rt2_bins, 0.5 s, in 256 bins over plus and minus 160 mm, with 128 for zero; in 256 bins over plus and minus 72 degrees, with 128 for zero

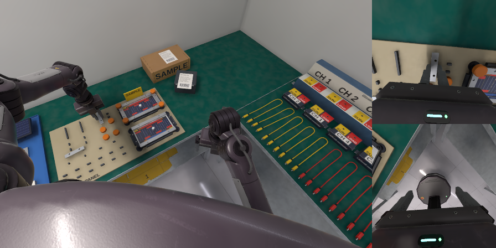R 374 -33 142, 0 0 -100, 0 -100 0, 110. L 484 551 30, 0 1 -100, 69 -72 0, 16. Camera 122 18 721, 51 11 -85, 21 -98 0

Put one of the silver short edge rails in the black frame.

0 128 128 128 128 128 128 0 128 127 136 128 128 128 234
